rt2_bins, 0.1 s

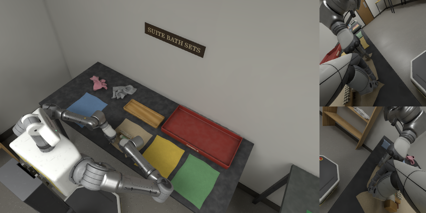R 424 -100 31, -1 0 -100, 2 100 0, 0, tips 18 46 132, 20 57 134, 7 49 68, -11 47 60. L 434 30 30, 0 0 -100, 3 100 0, 0, tips 17 -43 133, 18 -59 133, 7 -49 67, -11 -47 60. Base. Camera -98 -641 1433, 56 30 -77, 53 -85 6

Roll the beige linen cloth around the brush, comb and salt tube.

0 128 128 130 128 128 128 255 127 122 132 127 135 132 128 127 133 128 127 132 128 128 130 128 128 128 255 128 128 128 128 129 129 128 128 128 128 128 128 128 128 128
